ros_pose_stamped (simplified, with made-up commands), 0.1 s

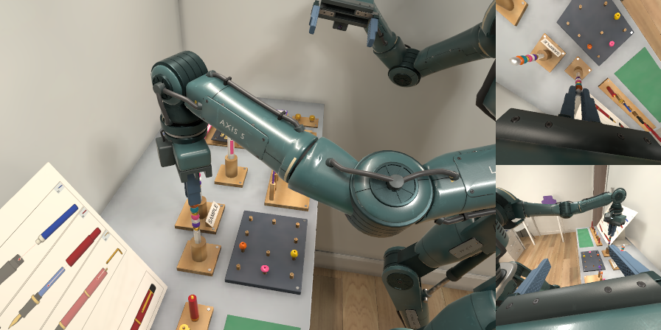R 420 -114 332, -3 96 -27, 99 7 15, 110. L 613 258 162, 0 0 -100, -57 82 0, 12. Camera 400 700 593, 20 -77 -61, -96 -26 1
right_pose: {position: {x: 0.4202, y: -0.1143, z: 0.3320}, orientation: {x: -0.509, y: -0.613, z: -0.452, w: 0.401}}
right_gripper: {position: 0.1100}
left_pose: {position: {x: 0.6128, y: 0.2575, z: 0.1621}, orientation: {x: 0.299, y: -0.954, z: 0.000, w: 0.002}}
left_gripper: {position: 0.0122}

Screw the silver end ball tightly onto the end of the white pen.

right_pose: {position: {x: 0.4203, y: -0.1143, z: 0.3319}, orientation: {x: -0.509, y: -0.613, z: -0.452, w: 0.401}}
left_pose: {position: {x: 0.6128, y: 0.2575, z: 0.1581}, orientation: {x: 0.303, y: -0.953, z: 0.000, w: 0.002}}
left_gripper: {position: 0.0000}
